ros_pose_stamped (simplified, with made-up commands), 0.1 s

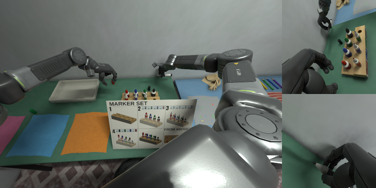R 543 -507 86, 0 0 -100, 91 -41 0, 14, tips 15 32 124, 24 61 125, 6 60 125, -11 43 56, -22 42 51. L 533 -105 224, 0 0 -100, -14 99 0, 30, tips 15 -24 124, 24 -70 126, 7 -69 126, -10 -40 66, -21 -39 59. Base. Head -30 52. Camera 58 -41 678, 53 -31 -79, -50 -87 0
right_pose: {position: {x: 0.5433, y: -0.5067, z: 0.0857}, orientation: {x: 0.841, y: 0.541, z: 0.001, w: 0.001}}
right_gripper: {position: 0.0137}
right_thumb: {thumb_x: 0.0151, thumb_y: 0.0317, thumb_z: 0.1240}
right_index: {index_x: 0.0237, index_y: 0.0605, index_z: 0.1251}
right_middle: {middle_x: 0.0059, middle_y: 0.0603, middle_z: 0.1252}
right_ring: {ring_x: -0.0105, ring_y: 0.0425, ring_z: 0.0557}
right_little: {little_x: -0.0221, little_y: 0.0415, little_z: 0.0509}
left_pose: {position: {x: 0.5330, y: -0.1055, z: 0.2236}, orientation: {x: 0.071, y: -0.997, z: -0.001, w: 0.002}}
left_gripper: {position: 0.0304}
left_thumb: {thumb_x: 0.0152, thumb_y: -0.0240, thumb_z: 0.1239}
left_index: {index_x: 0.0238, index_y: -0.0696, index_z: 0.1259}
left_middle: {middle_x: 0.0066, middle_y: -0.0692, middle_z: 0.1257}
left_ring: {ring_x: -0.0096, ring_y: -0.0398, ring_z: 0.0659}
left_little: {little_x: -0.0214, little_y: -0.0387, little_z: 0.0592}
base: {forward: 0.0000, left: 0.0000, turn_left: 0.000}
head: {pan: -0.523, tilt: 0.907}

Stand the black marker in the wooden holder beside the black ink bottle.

right_pose: {position: {x: 0.5319, y: -0.5016, z: 0.1131}, orientation: {x: 0.843, y: 0.537, z: 0.007, w: 0.003}}
right_gripper: {position: 0.0000}
right_thumb: {thumb_x: 0.0151, thumb_y: 0.0457, thumb_z: 0.1200}
right_index: {index_x: 0.0226, index_y: 0.0540, index_z: 0.1231}
right_middle: {middle_x: 0.0056, middle_y: 0.0534, middle_z: 0.1223}
right_ring: {ring_x: -0.0105, ring_y: 0.0435, ring_z: 0.0557}
right_little: {little_x: -0.0217, little_y: 0.0415, little_z: 0.0509}
left_pose: {position: {x: 0.5332, y: -0.1055, z: 0.2234}, orientation: {x: 0.071, y: -0.997, z: -0.001, w: 0.002}}
left_gripper: {position: 0.0307}
left_thumb: {thumb_x: 0.0151, thumb_y: -0.0238, thumb_z: 0.1239}
left_little: {little_x: -0.0212, little_y: -0.0386, little_z: 0.0591}
base: {forward: 0.0001, left: 0.0001, turn_left: 0.000}
